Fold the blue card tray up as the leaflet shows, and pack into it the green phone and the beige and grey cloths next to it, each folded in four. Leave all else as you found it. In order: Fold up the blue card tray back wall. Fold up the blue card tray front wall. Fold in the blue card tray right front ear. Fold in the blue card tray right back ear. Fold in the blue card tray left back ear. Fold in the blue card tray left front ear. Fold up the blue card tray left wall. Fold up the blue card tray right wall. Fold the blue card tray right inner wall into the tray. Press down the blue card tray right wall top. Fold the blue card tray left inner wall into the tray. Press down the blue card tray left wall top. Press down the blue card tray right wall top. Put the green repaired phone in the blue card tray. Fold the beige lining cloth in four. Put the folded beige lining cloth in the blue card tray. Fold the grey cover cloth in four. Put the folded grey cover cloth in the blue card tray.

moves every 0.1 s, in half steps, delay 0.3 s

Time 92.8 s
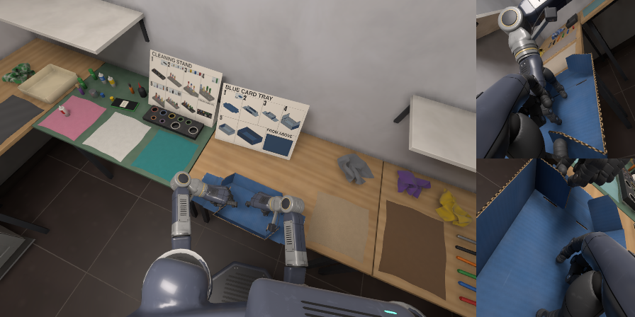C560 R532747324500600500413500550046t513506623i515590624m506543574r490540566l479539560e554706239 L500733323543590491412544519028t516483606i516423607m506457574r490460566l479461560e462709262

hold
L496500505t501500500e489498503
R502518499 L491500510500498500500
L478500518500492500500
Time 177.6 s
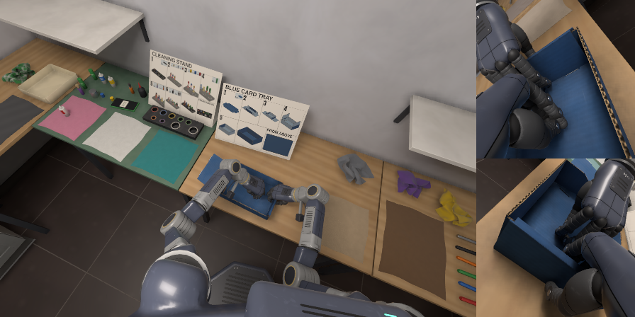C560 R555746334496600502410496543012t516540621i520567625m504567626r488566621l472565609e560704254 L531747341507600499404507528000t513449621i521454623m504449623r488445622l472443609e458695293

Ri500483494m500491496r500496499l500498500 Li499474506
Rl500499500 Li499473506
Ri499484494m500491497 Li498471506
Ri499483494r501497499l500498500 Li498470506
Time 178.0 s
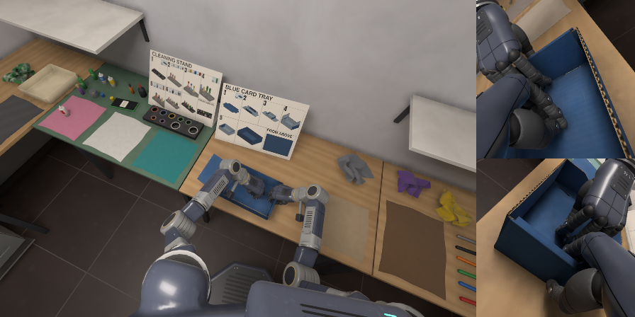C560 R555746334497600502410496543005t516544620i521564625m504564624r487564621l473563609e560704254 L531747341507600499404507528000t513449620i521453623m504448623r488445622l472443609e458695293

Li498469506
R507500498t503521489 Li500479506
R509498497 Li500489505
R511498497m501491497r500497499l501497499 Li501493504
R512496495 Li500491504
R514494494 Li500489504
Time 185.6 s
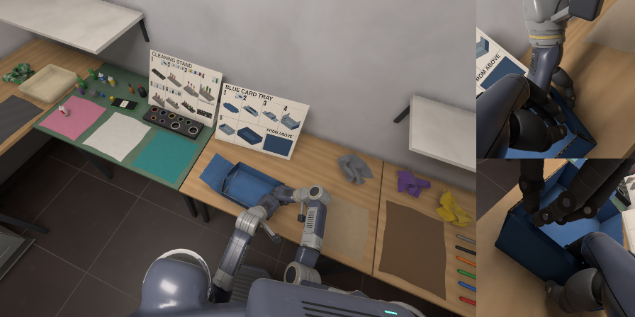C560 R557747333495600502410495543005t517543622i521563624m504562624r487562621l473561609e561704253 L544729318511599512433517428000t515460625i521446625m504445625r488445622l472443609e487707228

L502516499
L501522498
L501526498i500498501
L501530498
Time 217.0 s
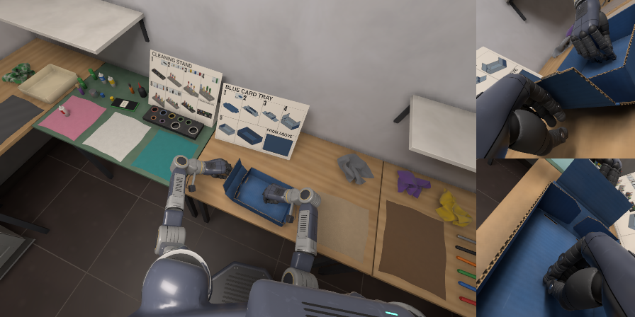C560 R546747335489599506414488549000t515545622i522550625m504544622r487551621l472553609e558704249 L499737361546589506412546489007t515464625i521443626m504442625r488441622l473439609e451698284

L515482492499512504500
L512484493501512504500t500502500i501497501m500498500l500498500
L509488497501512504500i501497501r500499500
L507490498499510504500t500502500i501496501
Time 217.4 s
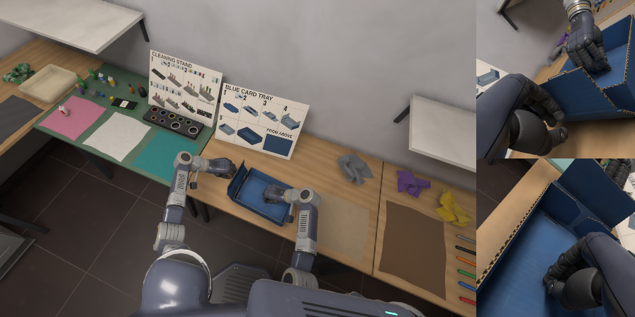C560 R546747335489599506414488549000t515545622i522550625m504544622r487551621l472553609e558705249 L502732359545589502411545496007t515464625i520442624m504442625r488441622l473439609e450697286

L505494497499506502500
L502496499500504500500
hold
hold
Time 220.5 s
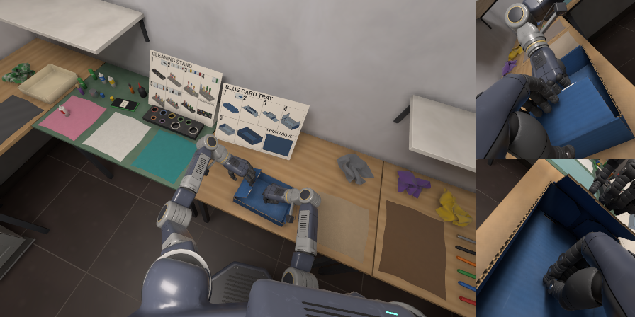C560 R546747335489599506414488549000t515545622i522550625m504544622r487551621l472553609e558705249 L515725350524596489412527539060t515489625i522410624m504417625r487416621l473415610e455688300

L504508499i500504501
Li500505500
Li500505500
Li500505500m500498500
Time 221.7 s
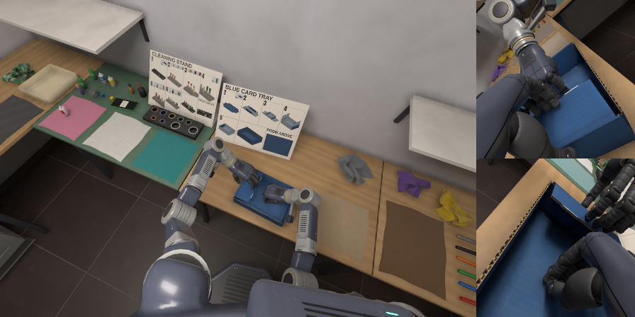C560 R545747335489599506414488549000t515545622i522550625m504544622r487551621l472553609e558705249 L519732349523597488414526544059t515491625i521419625m505415625r487415621l473413610e459688301

L499518502501500502500i501500500m499500500r500501500l500502500
L498514501501500502500t500495500i500504500m500502500
L497510503503500505500t500493500i500506500r500506500l500506500
L496508505504500507500
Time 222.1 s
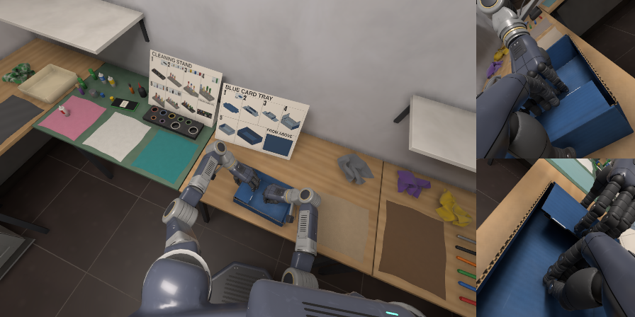C560 R545747335489599506414488549000t515545622i522550625m504544622r487551621l472553609e558705249 L520737349521597489414524545061t515491625i521416625m504414625r487415621l473414610e459688302

L496510505504502507500t500495500i500506500m500503500r500506500l499505499
L492512506504502507500i499507500m500504500
L491512508505502510500t500496499i499508499r500504500l500502500
L491510508505500510500t500496499m500504499r500501500l500502500
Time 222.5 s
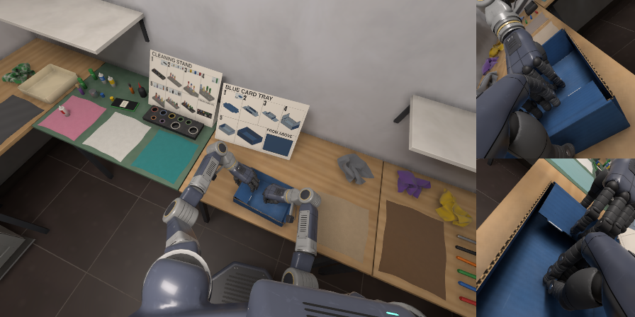C560 R546747335489599506414487549000t515545622i522550625m504544622r487551621l472553609e558705249 L519739350518598490413520545054t515485625i521418625m504415625r487421621l473419610e459688302

L491510508506500508500t500496499i500507499m500504499l500503500
L492508506505500506500t500497500i500507500m500504500r500501500l500504500
L494504505501500504500t500497500r500501500
Li500507500m500503500l500502500
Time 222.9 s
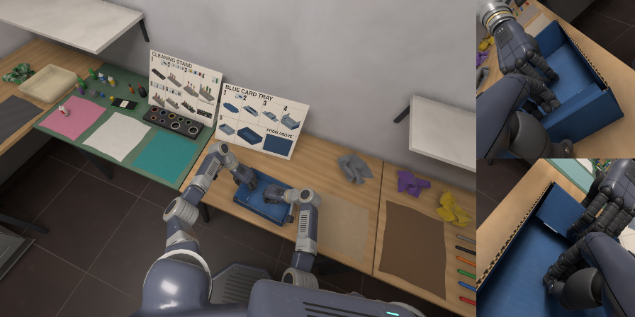C560 R546747335489599506414487549000t515545622i522550625m504544622r487551621l472553609e558705249 L517742351511599494413512547045t515480624i521421625m504420625r487423621l473423609e460687302

Lt500497500i500507500m500503500l500502500
Li500507499l500503500
Lt500497499i500508499m500503499
Lt500497499m500503499l500503500
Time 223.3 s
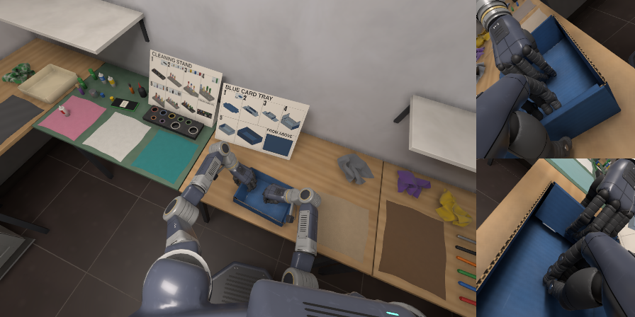C560 R546747335489599506414487549000t515545622i522550625m504544622r487551621l472553609e558705249 L517742351509599494413510547039t515477624i521424626m504422625r488423621l473426609e460687303

Li499507499
Lt500499500m500502500
Li499506499
Lt500499500i500506499
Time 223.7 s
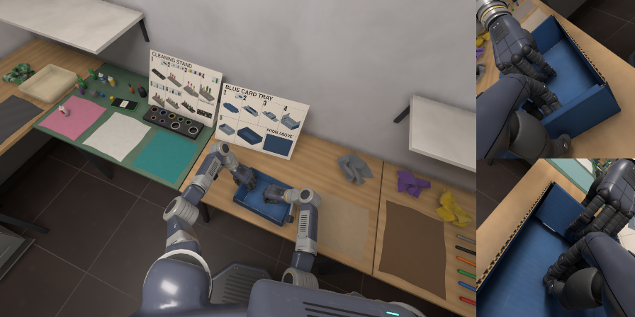C560 R546747335489599506414487549000t515545622i522550625m504544622r487551621l472553609e558705249 L517742352509599494412510547033t515474623i521426625m504425625r488423621l473429609e460687303

Li500506499m500502500l500501500
L497502503502500501500
L495506503503500503500t500499500i500506499
L495508503t500499500i500506499l500501500
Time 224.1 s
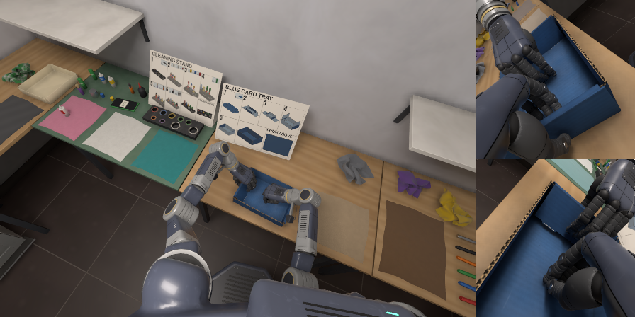C560 R546747335489599506414487549000t515545622i522550625m504544622r487551621l472553609e558705249 L517742352509599494412510547032t515473623i521427625m504426625r488423621l473430609e460687303

L498510501501500502500t500499500m500501500
L498510501503500505500t500498500i500505500m500502500l500501500
L498510501503500505500t500497500i500505500r500501500l500501500
L498510501503500505500t500496500i500506500m500502500l500501500
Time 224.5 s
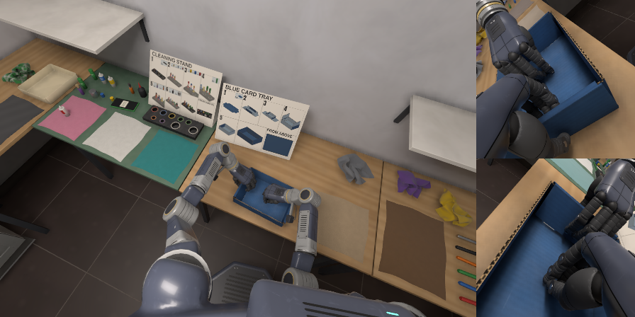C560 R545747335489599506414487549000t515545622i522550625m504544622r487551621l472553609e558705249 L516744352507600496412508548029t516472623i521430625m504427625r488423621l473431609e460687302

L499508502t500495499i500507499m500503500l500502500
L499508502501502502500t500494499i499508499m500503500r500501500l500503500
L498506501t500493498i499508498m500504499
Lt500492498i499509498r500501500l500502500
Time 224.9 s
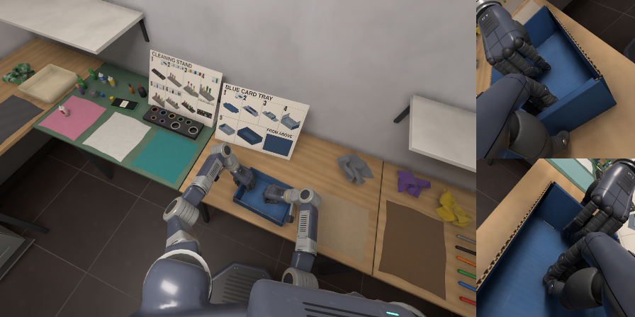C560 R546747335489599506414487549000t515545622i522550625m504544622r487551621l472553609e558705249 L516745352503600498412504548024t516469623i521432625m504430625r488424621l473432609e460687302

Lt500490497i500510497m500503499r500501500l500502500
Lt501489497i500511498r500502500
Lt501488496i500511497m500503499
Lt501487496i499512497m500504499r500502500
Lt501486496r500502500
Lt501486495i499513496r500502500
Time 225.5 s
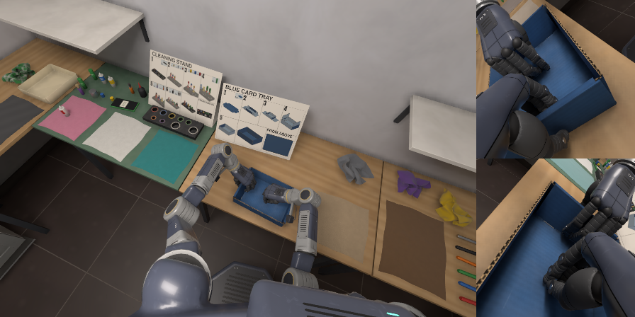C560 R546747335489599506414487549000t515545622i522550625m504544622r487551621l472553609e558705249 L516745352503600498413503548020t516468623i521433625m504432624r488427621l473436609e460687303

Lt501484495i500514496m500504499r500502500
hold
Lt502482494i500515496m500505499r500502500
hold
Lt502481493i499516496r500503500
Lt502480492i499516495m500506498
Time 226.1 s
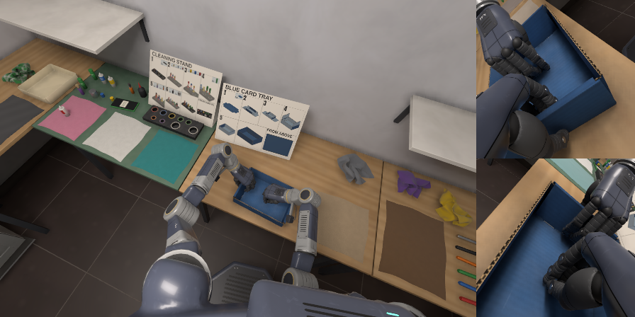C560 R545747335489599506414487549000t515545622i522550625m504544622r487551621l472553609e558705249 L516745352503600498413503548020t516467623i521433625m504432625r488429621l473436609e460687303

L496504501t502479492i499517495r500503500
L493504502t502478491r500503499
L493502504t502477491i499518494m500506498r500503499
L490500505
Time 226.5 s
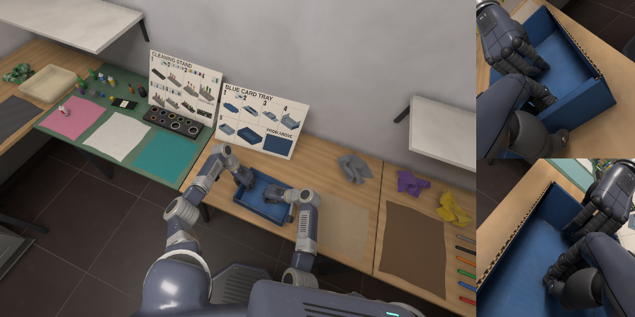C560 R545747335489599506414487549000t515545622i522550625m504544622r487551621l472553609e558705249 L516745352503600498412503548018t516467623i521434625m504433625r488433621l473436609e460687303

L490498505t502475489i499521493m500509497r500503500l500502500
L490496505t503476489i499522493m500510497l500503500
L490494505t503476489i499522493m500510497r500503499l500503500
L490492505r500503499l500503500
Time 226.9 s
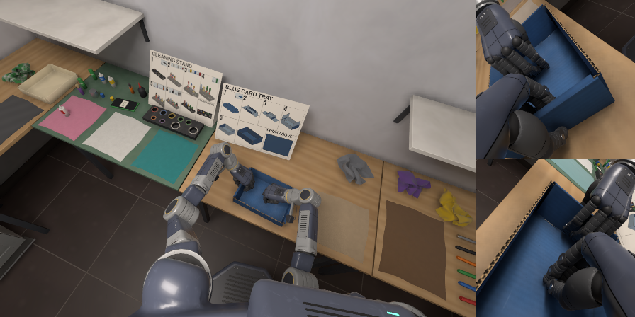C560 R546747335489599506414487549000t515545622i522550625m504544622r487551621l472553609e558705249 L515745353503600498413504548014t516463622i521435625m504434624r488434621l473436609e460687303

L494490505t503479490i498519493m500506499l500503500
Lt503478489i497520492m501507498l500502499
Li498521492m501508498l500502499
L499492504t503476489
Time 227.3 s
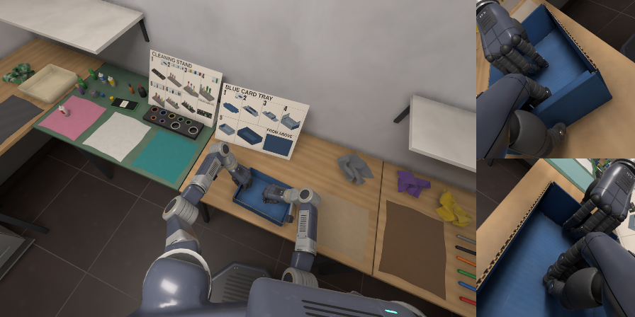C560 R545747336489599506414487549000t515546622i523550625m504545622r487551621l472553609e558705249 L514745353503600498413503548004t516458621i522440625m504439623r488438620l473439609e459687303

hold
hold
hold
L496496501t501478489i494519492l501501500
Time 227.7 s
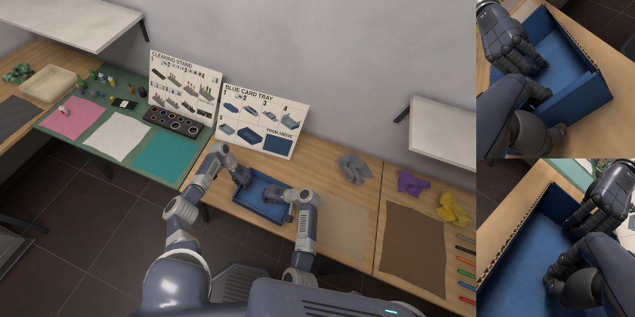C560 R545747336488599506414487549000t515546622i523550625m504545622r487551621l472553609e558705249 L514745353503600498413503548004t517459622i526441626m505440625r488438620l473440609e459687303

L496500501t500482491i494517493m500506497r500500501
L498502501t500485493i495516494l501500500
L499504502t500487495i498514495m500505498
Lt501488496r500501500
Lt501489496m500504498l500499500
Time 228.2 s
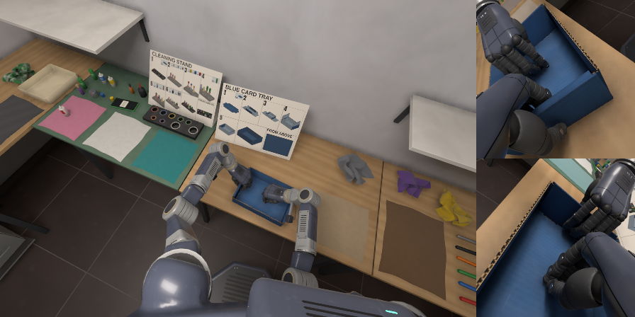C560 R545747336489599507414487549000t515546622i523550625m504545622r487551621l472553609e558705249 L514745353503600498413503548004t516459622i521440626m505440624r488438621l473439609e459687303

Lt501490496i499513495
Ll499500500
R503528490 Lt501491497i499512496l499500500
R501516490
R499498489
R491466487500504500500 L498504501
R487430488507514506500
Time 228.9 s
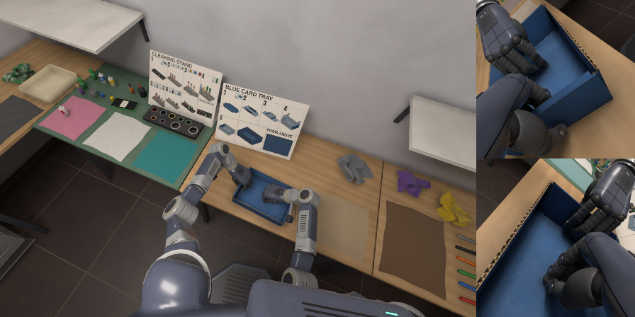C560 R545747336489599506414487549000t515546622i523551625m504545622r487551621l472553609e558705249 L514745353503600498413503549005t516460623i522441626m504440624r488439621l473439609e460687303

R483426487508524509500
R479440487507530511500
R477456487506534508500
R479468487507536506500
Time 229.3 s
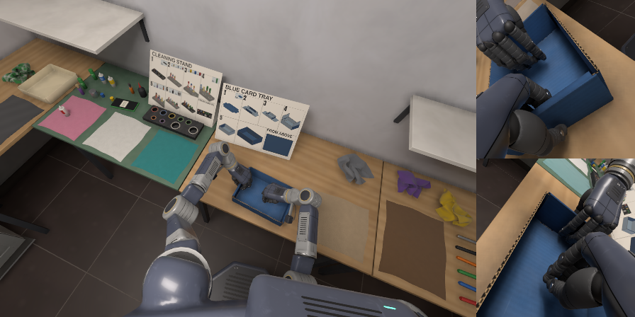C560 R543739334488599508416486553000t515547622i523551626m504545623r487551621l472553609e558706246 L514745354503600498413503548005t516460623i522441626m504440624r488439621l473439609e459687303

R479474487507536506500e521510450
R479476487507536506500
R476484491505536506500
R473492492503536503500
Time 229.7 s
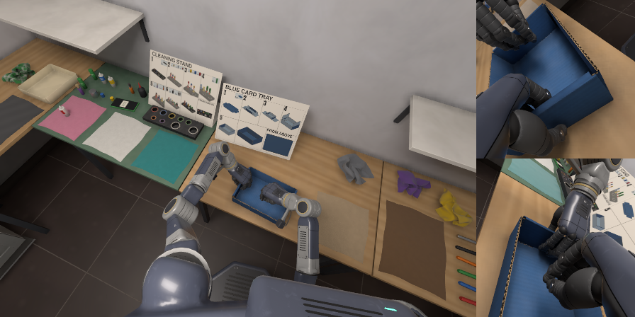C560 R538728331485597518436477573000t515547622i523551626m504545623r487551621l472553609e563709232 L514745354503600498413503548005t516460623i521441626m504440624r488439621l473439609e459687303

R471494493501536502500
R466496496499536502500
R463498499500536500500
R460498501498538499500
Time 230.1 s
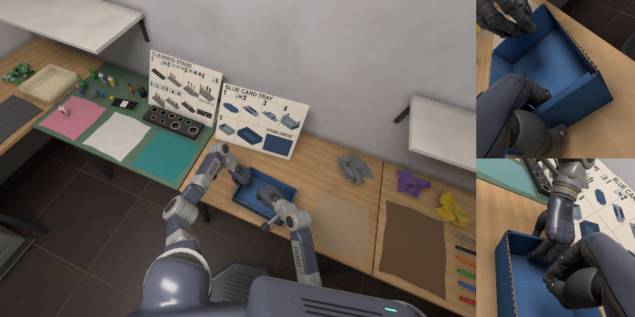C560 R532725330488596524459473587000t515547622i523551626m504545623r487551621l472553609e568711225 L514745354503600498413503548005t516460623i521441626m504440624r488439621l473439609e459687303

R458498502498538499500
R457498504498538499500e448486514 Lt501491497i499511496
R458500508496536499500e438480519
R460504515494536500500
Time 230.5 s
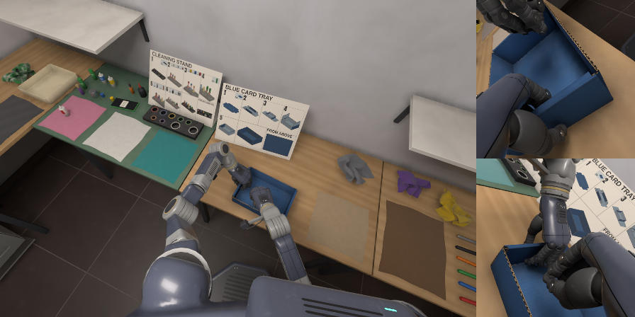C560 R524724330495596526485474595000t515547622i523551626m504545623r487551621l472553609e560709226 L514745354503600498413503548005t516460623i521441626m504440624r488439621l473439609e459687303

R459508519491532502500
R466510523492528500500
R475508520494520500500
R481506513496514501500
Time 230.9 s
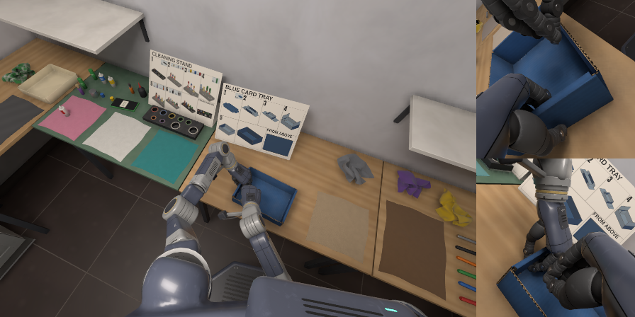C560 R516725332501597523509477597000t515547622i523551626m504545623r487551621l472553609e549705229 L514745354503600498413503548005t516460623i521441626m504440624r488439621l473439609e459686303

R492504506
hold
hold
R499502502
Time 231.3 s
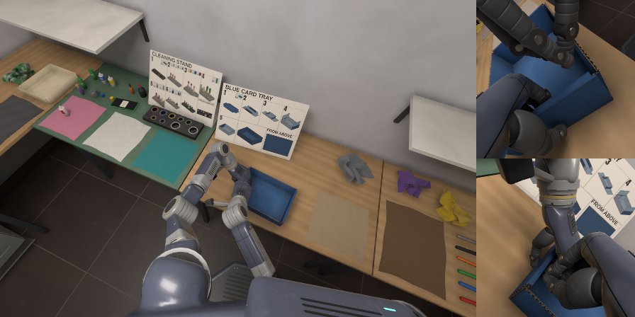C560 R509727336504598517526482595000t515547622i523551626m504545623r487551621l472553609e538699235 L514745354503600498413503548005t516460623i521441626m504440624r488439621l473439609e459686303

R499506504
R500508506
R500510506
R499512504
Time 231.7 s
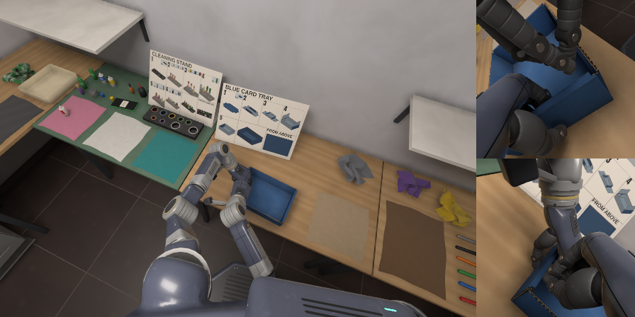C560 R509728337504598517526482595000t515547622i523551626m504545623r487551621l472553609e537699235 L514745354503600498413503548005t516460623i521441626m504440624r488439621l473439609e459687303

R500512500
R501514498
R501516498
R501520496
